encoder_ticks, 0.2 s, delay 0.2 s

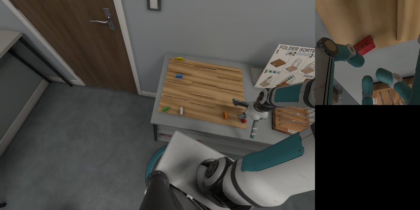R joints 10 15 133 -25 23 63, 472 -113 74, 16 -20 -97, 62 -74 25, 26, tips 0 -21 133, 112 -36 130, 12 17 133, -12 17 133, -112 -36 130. Torso joints 641. Base. Camera -5 216 765, 37 21 -90, 49 -87 0
2160,2218,3561,1759,2308,2766,26,0,-21,133,112,-36,130,12,17,133,-12,17,133,-112,-36,130,641,0,0,2048

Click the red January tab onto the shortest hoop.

2164,2219,3560,1762,2306,2761,26,0,-21,133,113,-37,128,12,17,133,-12,16,133,-112,-37,130,641,0,0,2048
